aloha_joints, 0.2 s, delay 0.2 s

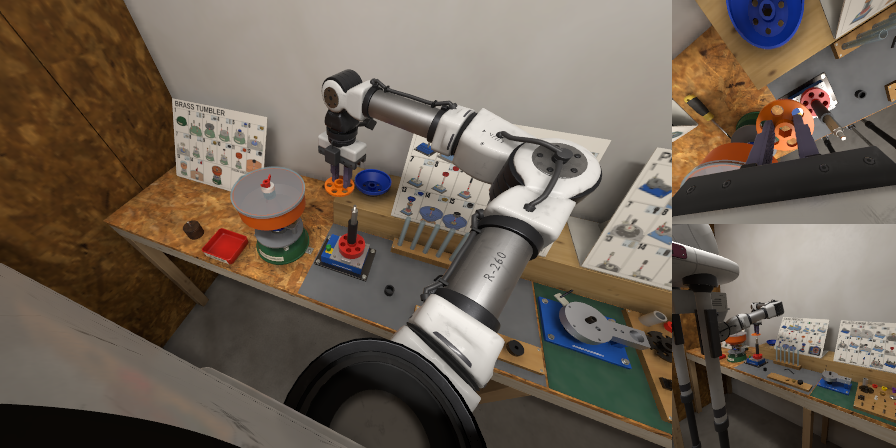R joints 27 106 -88 97 105 -90 88, 718 205 246, 1 0 -100, -30 -95 0, 27. Torso joints 665. Base. Camera 241 29 670, 60 24 -77, 37 -93 0
[0.466, 1.844, -1.539, 1.697, 1.837, -1.563, 1.537, 0.24, 0.665, 0.000, 0.000, 0.000]

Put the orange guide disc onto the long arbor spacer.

[0.537, 1.864, -1.484, 1.764, 1.872, -1.599, 1.411, 0.19, 0.664, 0.000, 0.000, 0.000]
